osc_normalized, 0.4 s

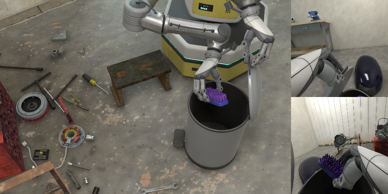R 638 57 396, 62 42 -66, 69 -70 20, 48, tips 13 16 134, 25 81 135, 7 78 135, -11 75 131. L 625 160 607, 51 -10 -85, -45 -88 -17, 5, tips 16 -36 134, 24 -60 136, 6 -55 133, -11 -54 132. Camera 1463 49 1510, -56 -18 -81, -24 97 -5

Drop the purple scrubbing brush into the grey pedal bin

[-0.024, 0.092, -0.094, 0.026, -0.072, 0.041, 0.33, -0.006, -0.096, 0.013, 0.005, 0.058, 0.013, 0.001, 0.033, 0.008, 0.000, 0.000, 0.000, 0.000, 0.003, -0.001, 0.000, 0.000, 0.000, 1.00, -0.007, -0.003, 0.002, 0.000, 0.000, 0.000, 0.000, 0.000, 0.000, 0.000, 0.000, 0.000]
